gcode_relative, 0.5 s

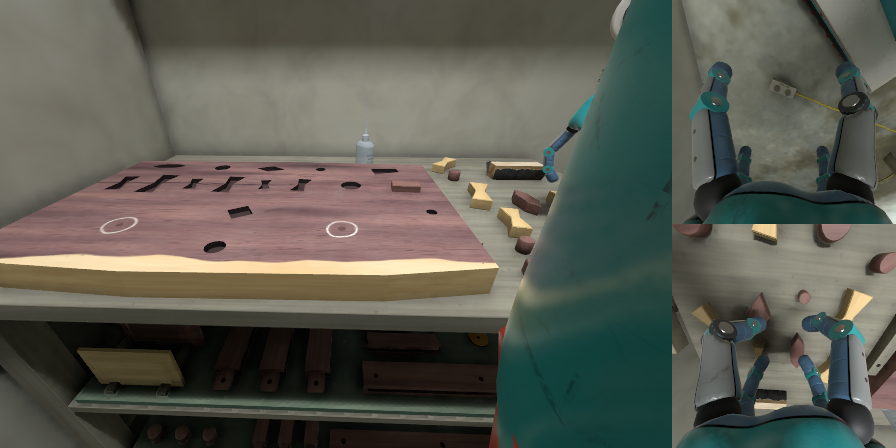R 78 -639 880, -1 0 -100, 100 -7 -1, 55, tips 0 -34 123, 34 0 123, 0 34 123, -35 0 123. L 44 375 378, 0 0 -100, 0 -100 0, 126, tips 0 73 123, 73 0 123, 0 -73 123, -73 0 123. Base. Head -52 30. Camera 132 -71 1040, 53 -68 -50, -79 -61 0

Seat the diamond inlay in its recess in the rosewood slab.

T1 G91 G1 X-32.8 Y-15.8 Z-32.6 A-0.5 B0.0 C-10.9 S55.0
